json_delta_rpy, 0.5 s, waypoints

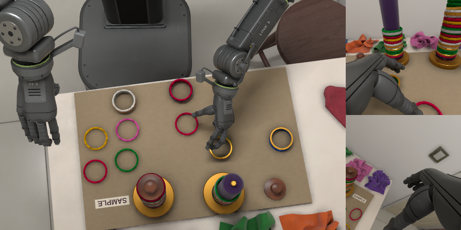R 563 -80 468, 0 0 -100, 100 0 0, 81, tips 13 -10 103, 18 89 104, 3 90 105, -11 90 102, -24 88 86. L 507 214 65, 30 -55 -78, -91 -41 -6, 81, tips 12 9 104, 20 -85 106, 5 -88 105, -9 -34 55, -18 -33 50. Camera 802 122 1370, -25 1 -97, 2 100 1

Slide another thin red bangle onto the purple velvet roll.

{"right": {"position": {"x": -0.5, "y": -0.2, "z": 0.1}, "rotation": {"roll": 0.0, "pitch": -0.1, "yaw": 0.0}}, "left": {"position": {"x": -32.2, "y": -40.6, "z": -32.4}, "rotation": {"roll": -0.4, "pitch": 0.1, "yaw": -3.2}, "grip": 0.99, "thumb": {"thumb_x": 0.1, "thumb_y": 0.0, "thumb_z": 0.1}, "index": {"index_x": 0.1, "index_y": -2.4, "index_z": -0.8}, "middle": {"middle_x": 0.0, "middle_y": -0.7, "middle_z": -0.1}, "ring": {"ring_x": -0.1, "ring_y": 0.1, "ring_z": -0.6}, "little": {"little_x": 0.3, "little_y": 0.0, "little_z": 0.1}}}
